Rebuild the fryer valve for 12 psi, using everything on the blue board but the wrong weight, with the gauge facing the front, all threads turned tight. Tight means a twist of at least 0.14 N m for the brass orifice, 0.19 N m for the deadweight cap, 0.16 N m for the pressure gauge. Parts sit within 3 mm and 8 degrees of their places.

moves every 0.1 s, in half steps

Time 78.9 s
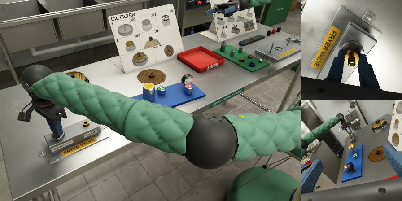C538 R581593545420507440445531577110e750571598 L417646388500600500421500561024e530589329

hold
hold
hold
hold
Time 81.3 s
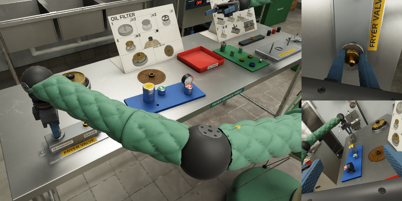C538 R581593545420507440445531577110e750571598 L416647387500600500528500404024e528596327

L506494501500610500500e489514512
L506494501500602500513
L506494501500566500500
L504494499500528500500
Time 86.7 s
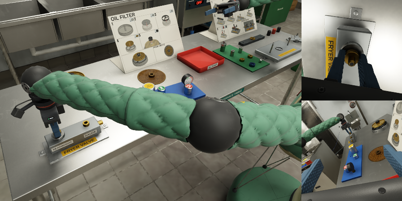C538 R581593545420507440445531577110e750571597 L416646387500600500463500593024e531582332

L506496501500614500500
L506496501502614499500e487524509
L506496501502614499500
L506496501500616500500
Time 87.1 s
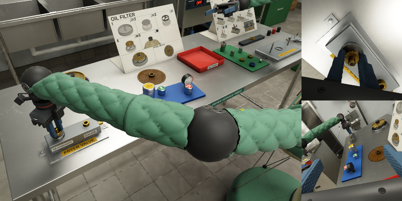C538 R581593545420507440445531577110e750571598 L416647388500600500542500591024e530586330

L506496501500618500500e487522509
L506496501500614500500
L506496501500614500500
L506496501499614498500e487518514
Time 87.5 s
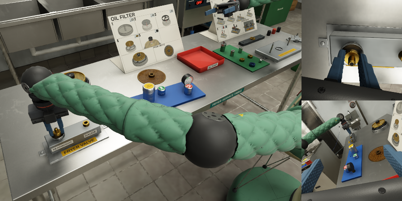C538 R581593545420507440445531577110e750571598 L416647388500600500592500539024e530589329

L506496501499616498500
L506496501500614500500
L506496501502614499500e489516512
L504496499501616497500
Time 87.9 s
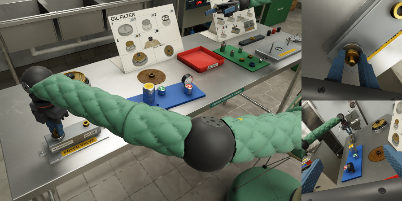C538 R581593545420507440445531577110e750571598 L416647388500600500586500448024e529591328

L504496499500612500500
L506496501500614500500e489514512
L504496499499616498500
L506496501499614498500
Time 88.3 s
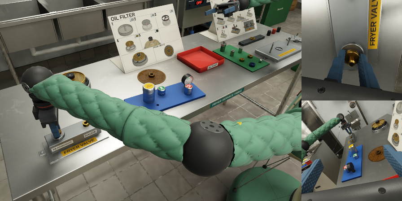C538 R581593545420507440445531577110e750571597 L416647387500600500519500402024e529594327

L506496501500604500513e487514514
L506496501500570500500
hold
L503496501
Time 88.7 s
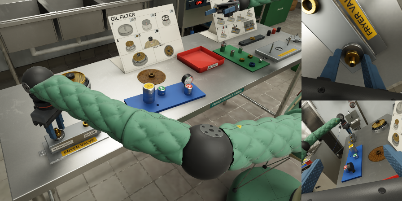C538 R581593545420507440445531577110e750571597 L417647388500600500470500405037e529595327

L502496499499492498500
L502496499500454500500
L503496501500412500500
L506494501500392500500e493496517
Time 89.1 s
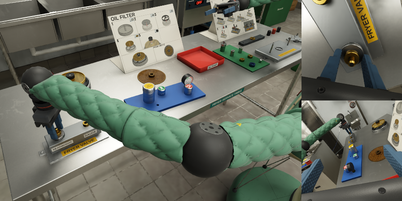C538 R581593545420507440445531577110e750571597 L416647387500600500501500400037e529594327

L504494499500386500500
L504496499500386500500
L503494501500384500500e492494520
L503496501500388500500
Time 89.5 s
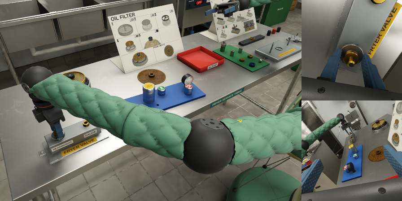C538 R581593545420507440445531577110e750571597 L417647388501600500575500434037e529592328

L502498499500388500500
L503494501498386501500
L506494501498388501500e494490519
L506494501500386500500
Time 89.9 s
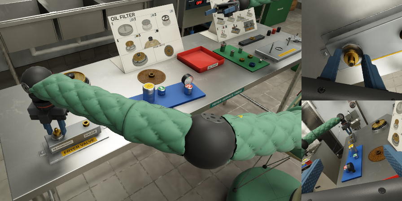C538 R581593545420507440445531577110e750571598 L417647388500600500600500509037e529589329

L503496498500384500500
L502494499500386500500e493492522
L503494501500388500500
L503498501500386500500
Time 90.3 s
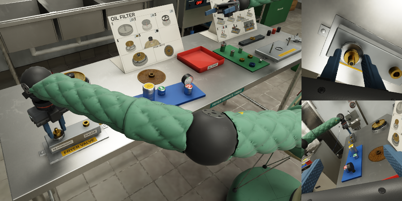C538 R581593545420507440445531577110e750571598 L416647387501600500560499580037e530587330

L503496501498386501500e496488522
L504494499498386501500
L503494501500388500500
L504494502500386500500
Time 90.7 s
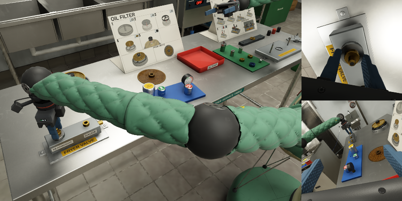C538 R581593545420507440445531577110e750571598 L416647388500600500482500598037e531583332

L504496499498386501500e495488525
L503494501498388501500
L503496501500386500500
L503494501500386500500e495484528
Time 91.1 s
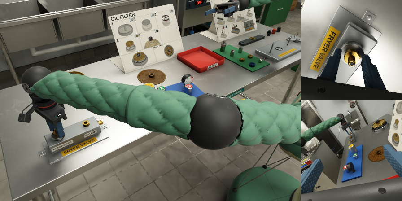C538 R581593545420507440445531577110e750571597 L416647388500600500416500554037e532579334

L504494499500386500500
L504494499500386500500
L504496499500386500500e495484535
L503496501498386501500
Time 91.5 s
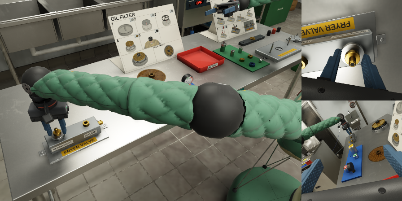C538 R581593545420507440445531577110e750571598 L417647388500600500404500473037e533574337

L503494501498396501500
L503492501500432500500e492494527
L504496499500472500500
hold
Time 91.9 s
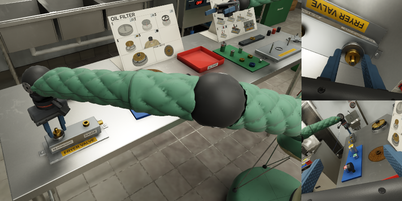C538 R581593545420507440445531577110e750571597 L417647388500600500429500430037e533571340

L502496499500500500463
L503494501
hold
hold
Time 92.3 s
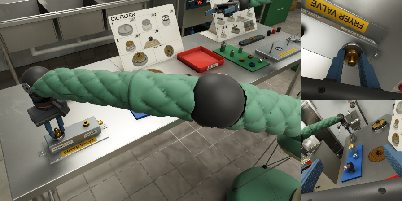C538 R581593545420507440445531577110e750571597 L416647387500600500429500430025e533571340

hold
hold
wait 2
L506496501500546500500
L506496501500592500500
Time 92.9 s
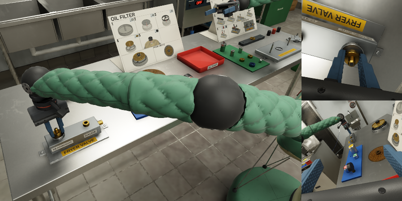C538 R581593545420507440445531577110e750571597 L416647387500600500416500446024e533572339

L506496501500614500500e485534493
L506496501500616500500
L506496501500616500500
L506496501500618500500
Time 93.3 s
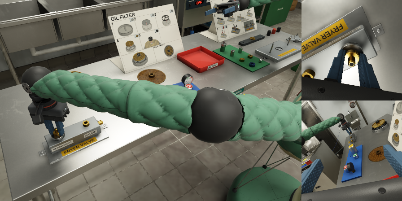C538 R581593545420507440445531577110e750571597 L416647387500600499403500526024e532577336

L506496501502616499500e484532499
L506496501502616499500
L506496501502614499500
L506496501500616500500e486528505
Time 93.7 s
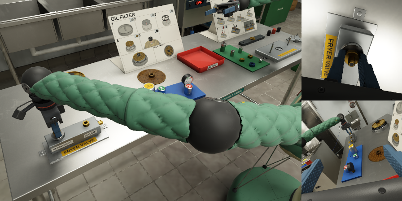C538 R581593545420507440445531577110e750571598 L416647387500600500454500589024e531581333

L506496501500616500500
L506496501502616499500
L506496501502616499500e486524507
L506496501500616500500
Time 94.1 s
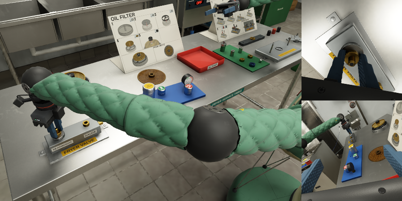C538 R581593545420507440445531577110e750571597 L416647388500600500534500594024e530585330

L506496501500616500500
L506496501499614498500e486522512
L506496501499614498500
L506496501502616499500
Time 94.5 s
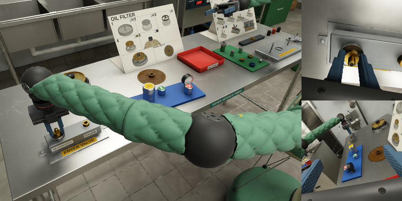C538 R581593545420507440445531577110e750571598 L416647388500600500592500539024e530589329

L506496501502614499500
L506496501500616500500e489516512
L506496501500614500500
L506496501500614500500e486520512
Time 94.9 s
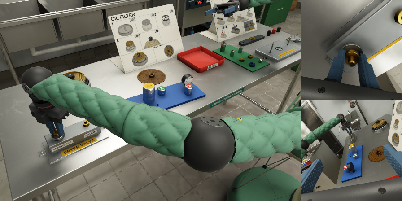C538 R581593545420507440445531577110e750571597 L416647388500600500591500459024e529591328

L504496499500614500500
L504496499499616498500
L504496499500614500500e487514514
L506496501500614500500
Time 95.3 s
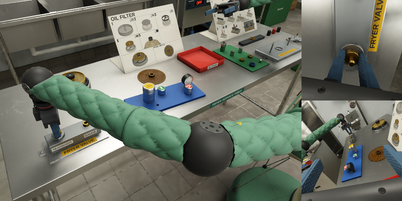C538 R581593545420507440445531577110e750571597 L416647387500600500530500405024e529594327

L504496499499614498500
L506496501499606498513e489512515
L506496501500568500500
L506496501500526500500
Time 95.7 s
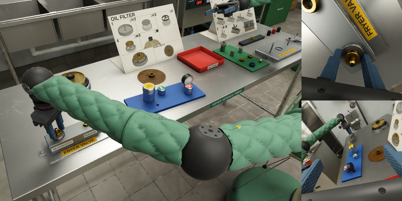C538 R581593545420507440445531577110e750571598 L417647388500600500470500405037e528596327

hold
L502494499500492500500
L502496499500456500500
L503496501500416500500
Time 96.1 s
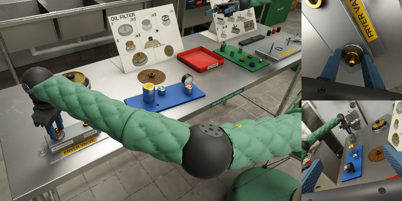C538 R581593545420507440445531577110e750571598 L416647387500600500490500401037e528595327

L503496501500398500500e492494520
L503494501500394500500
L504496499500392500500
L506494501500392500500e494492519
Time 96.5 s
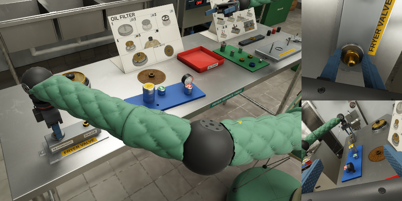C538 R581593545420507440445531577110e750571598 L417647387500600500563500422037e529593328

L504494499500392500500
L503496501500394500500e492496520
L503496501500394500500
L503496501500392500500
